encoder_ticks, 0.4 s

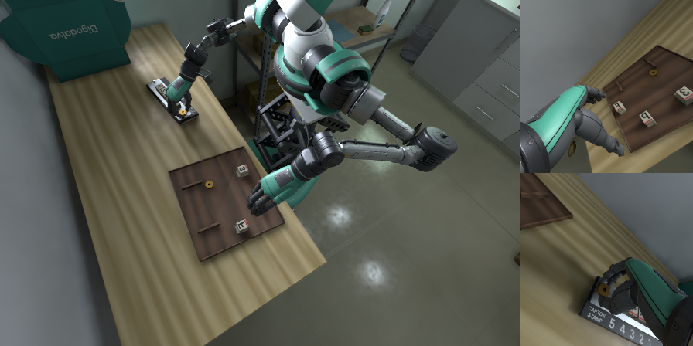R joints 56 42 -50 121 38 -82 42, 511 -87 47, -1 1 -100, 96 29 0, 20, tips 13 29 124, 24 65 125, 6 64 124, -9 39 59, -21 39 53. L joints 108 118 -79 133 89 -67 17, 383 416 176, 0 -1 -100, -100 1 0, 96, tips 15 12 123, 21 -106 124, 4 -106 125, -13 -107 122, -28 -104 102. Torso joints 170. Base. Camera 573 638 786, -27 -42 -86, -91 40 9
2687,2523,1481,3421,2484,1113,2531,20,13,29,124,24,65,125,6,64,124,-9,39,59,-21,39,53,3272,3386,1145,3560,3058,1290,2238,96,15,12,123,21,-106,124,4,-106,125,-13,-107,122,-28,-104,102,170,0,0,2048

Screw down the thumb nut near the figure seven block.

2690,2474,1462,3426,2380,1003,2685,26,13,27,124,24,68,125,6,67,125,-9,40,60,-21,39,54,3272,3386,1145,3560,3058,1290,2238,96,15,12,123,21,-106,124,4,-106,125,-13,-107,122,-28,-104,102,169,0,0,2048
